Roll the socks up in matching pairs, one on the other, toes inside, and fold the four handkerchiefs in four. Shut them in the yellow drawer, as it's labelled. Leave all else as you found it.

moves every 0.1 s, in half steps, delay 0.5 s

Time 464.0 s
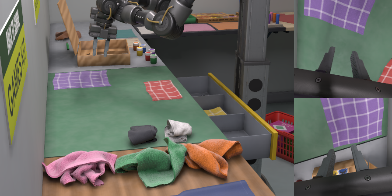C520 R446608768484599497403483483036e517575801 L450616715483598501596517522036e521579686

R465472512 L473448524498502494500
R475480510502500498500 L481458517498502496500
R484488505502500498500 L487470513498502496500
R494494502 L492486506
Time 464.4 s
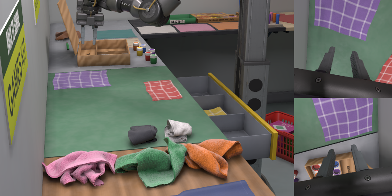C520 R431598773492600498402492483036e503559795 L438603722490600501598509519036e506565696

hold
hold
hold
R500502500 L502502500
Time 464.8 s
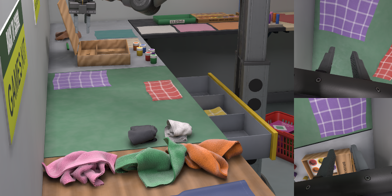C520 R425593775494600499402494482036e499553793 L433594726494600500598506518036e501558700

R500510500e498506496 L502510500e498508498
R500522500e498520496 L500522500e498520498
R500534498e498534498 L500534500e498534498
R500544500e500542500 L498544500e500542500
R500554500e502548498 L500554500e502548502
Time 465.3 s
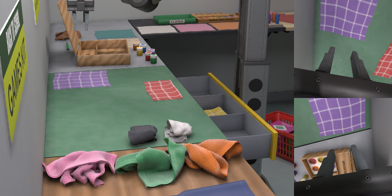C520 R424593775495600499402495483036e498552793 L432593726495600499598505517036e500556701

R500556500e502548498 L500554500e504550502
R500550500e502548498 L500550500e502548500
R500546500e502546500 L500546500e500546500
R500542500e500546500 L502544500e500544500
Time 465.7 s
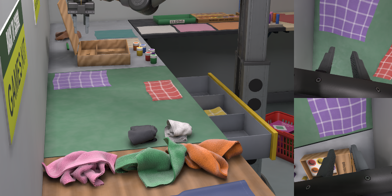C520 R424597775495600499402495483036e497555793 L432597726495600499598505517036e500560701

R500544500e500544500 L502544500e500544500
R500540500e500542500 L500540500e500542498
R500542500e500542500 L500542500e500542500
R502540500e500542500 L500540500e500542500
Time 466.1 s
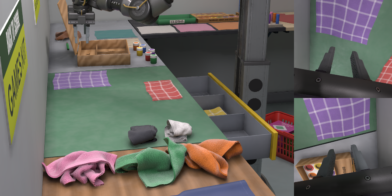C520 R424608775495600499402495483036e498565792 L432608726495600499598505517036e500570702

R502542500e500542500 L500542500e500542500
R500542500e500542500 L500542500e500542500
R500542500e500542500 L500542500e500542500
R500542500e500544500 L500542500e500544500
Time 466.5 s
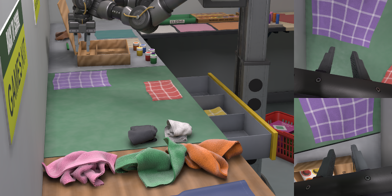C520 R424618775495600499402495483036e498576792 L432618726495600499598505517036e500581702

R500542500e500544500 L500542500e500544498
R500542502e500544500 L502542500e500544498
R500542502e500544500 L500542500e500542498
R500538500e498542502 L500536500e498540498
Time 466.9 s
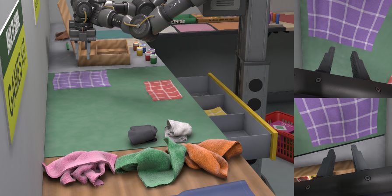C520 R424625775495600499402495483036e498583792 L432625726495600499598505517036e500588702

R500528500e498536502 L500526500e496536496
R500512500e498522502 L500514500e496520496
Re498508500
hold
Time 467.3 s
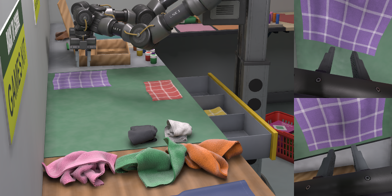C520 R424634775495600499402495483036e498591792 L432634726495600499598505517036e500597702

hold
hold
R500504500 L500502500
R500508500 L498508500
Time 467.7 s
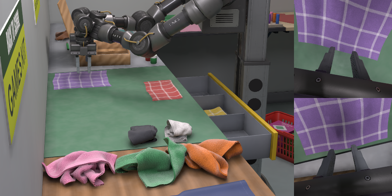C520 R424640775495600500402495483036e497599793 L432640726495600499598505517036e499604701

R498514498500500498500 L498514500500500498500
R494524498500500496500 L494522500
R492532500500500496500 L490530501502500496500
R492536500502500496500 L488538501502500496500
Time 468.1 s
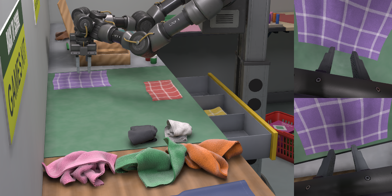C520 R424640775495600499402495483036e497599793 L432640726495600499598505517036e499604701

R492536500502500496500 L488538499500500496500
R494534498500500496500 L492534500500500496500
R496528500 L494528500
R498520498 L496522500
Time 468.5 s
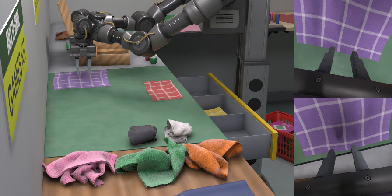C520 R423644775497600499402497483036e497597791 L431643726496600499598504517036e500603704

R500516500 L498516500
R500514500 L502512500
R500512500 L502510500
R500508500 L500508500
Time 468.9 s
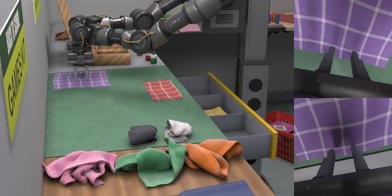C520 R422650775500600500402500483036e496594789 L429650726500600500599500517036e500601708

R500504500 L500506500
hold
hold
R500504500
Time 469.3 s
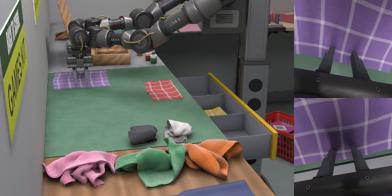C520 R421654775500600500402500483036e496594788 L429654726500600500599500517036e500601709

hold
hold
R500504500500500500496 L500502500500500500496
hold
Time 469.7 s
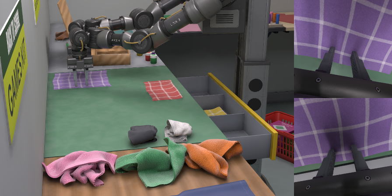C520 R421655775500600500402500483036e495593788 L429655726500600500599500517036e500601710

hold
hold
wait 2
R500504500500500500496 L498502500500500500496
hold
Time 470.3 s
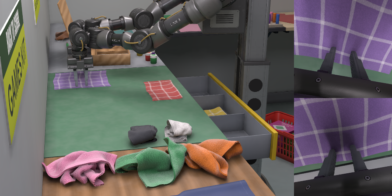C520 R421655775500600500402500483032e495593788 L429655726500600500599500517032e500602710

hold
L500502500
R500504500500500500496 L500502500500500500497
L500502500500500500497
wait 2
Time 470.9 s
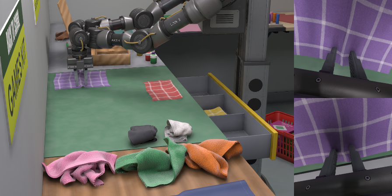C520 R421655775500600500402500482028e495593788 L429655726500600500599500517028e500601710

R500504500500500500496 L500502500500500500495
hold
hold
hold
R500504502500502500496 L498502500500500500497
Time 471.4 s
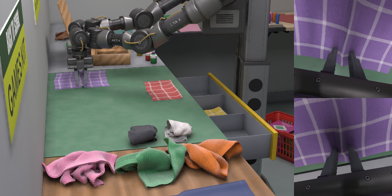C520 R421655775500600500402500482024e495593788 L429655726500600500599500517025e500602710

hold
hold
R500504500
R500504500500500498496 L500502500500500500495
hold
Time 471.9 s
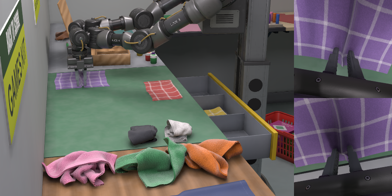C520 R421655775500600500402500482016e495593788 L429655726500600500599500517017e500602710

hold
hold
R500504502500500500494 L500502500500500500494
R500504502500500500494 L500502500500500500494
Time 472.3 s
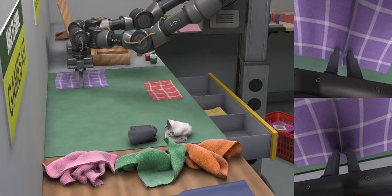C520 R421655775500600500401500483013e495593788 L429655726500600500599500517012e500601710

R500504502500500500495 L500502500500500500495
hold
hold
hold
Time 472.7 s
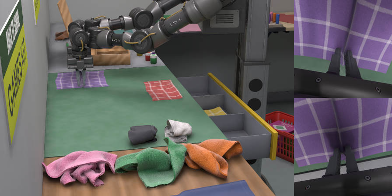C520 R421655775500600500401500483006e495592788 L429655726500600500599500517005e500602710

hold
hold
hold
hold
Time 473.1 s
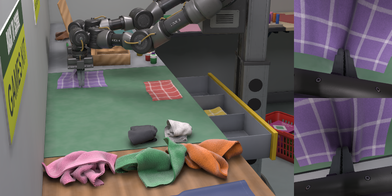C520 R421655775500600500401500483002e495593788 L429655726500600500599500517002e500602710

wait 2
R500500502e500496498 L498500500e498490504
R500492500e500488498 L498492500e498482504
R500480500e500476498 L500478500e498472502
R500466500e500464500 L502464498e500464500
R500454502e500458500 L502454498e500456498
R502444502e500458502 L500446500e498454496
R500446502e500458500 L500446500e498456496
R500454500e500458500 L500452500e498458498
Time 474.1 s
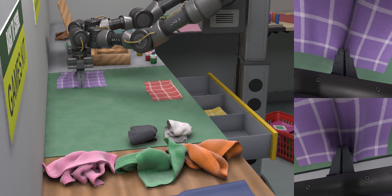C520 R421654775500600500401500483002e495592788 L429654726500600500599500517002e500600710

R500460500e500460500 L500462500e500460500
R500458500e500460500 L500460500e500458500
R500460500e500460500 L502460500e500458500
R500460500e500458500 L502460500e500458500
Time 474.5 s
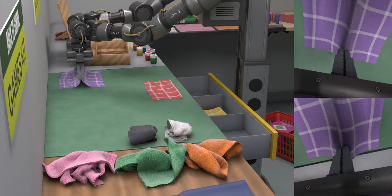C520 R421644775500600500401500483002e495582788 L429644726500600500599500517002e500590710

R502460500e500458500 L500458500e500458498
R500456500e502456500 L500456500e500456498
R500456500e500456500 L500454498e500456498
R500458502e500456500 L502458500e500456500
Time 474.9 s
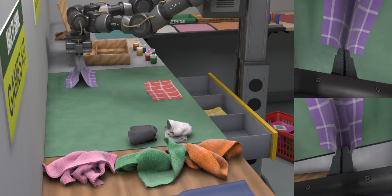C520 R421636775500600500401500483002e495576788 L429636726500600500599500517002e500584710

R502456502e500456500 L500456500e500456500
R502454500e500456500 L500456500e500454500
R500454500e500454500 L500456498e500454500
R500458500e500454500 L502456500e500454500
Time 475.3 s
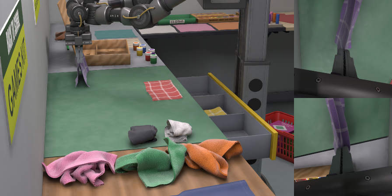C520 R421628775500600500401500483002e495567788 L429628726500600500599500517002e500575710

R500456500e500454500 L502456500e500454500
R500460500e500454498 L500460500e500456502
R500470500e500456498 L500470500e500458502
R500482500e500472500 L500482500e500472502
